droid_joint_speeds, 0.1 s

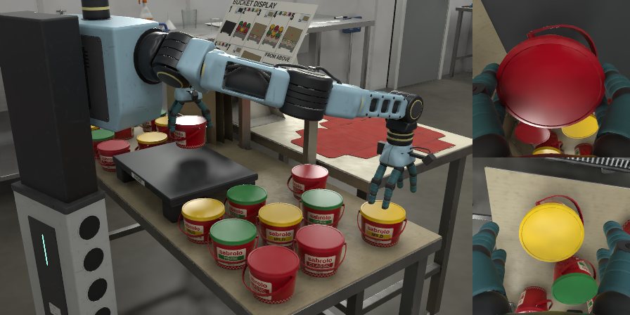R joints 47 76 -58 63 -95 77 -5, 426 -602 137, -1 -1 -100, -99 17 0, 112, tips 19 -66 131, 19 66 131, -19 66 131, -19 -66 131. L joints 65 31 -75 104 70 -96 35, 438 81 184, 0 0 -100, -83 55 0, 107, tips 20 60 132, 19 -63 132, -19 -63 132, -19 60 132. Torso joints 711. Base. Camera -692 -965 675, 74 56 -37, 60 -80 -1

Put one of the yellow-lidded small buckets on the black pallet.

[-0.01, 0.00, 0.00, 0.02, 0.00, -0.01, 0.02, 0.00, 0.000, 0.000, 0.000, 0.000, 0.000, 0.000, 0.000, 0.000, 0.000, 0.000, 0.000, 0.000, -0.02, -0.35, -0.10, -0.08, -0.10, 0.06, 0.22, 0.18, 0.000, 0.000, 0.000, 0.000, 0.000, 0.000, 0.000, 0.000, 0.000, 0.000, 0.000, 0.000, 0.006, 0.000, 0.000, 0.00]
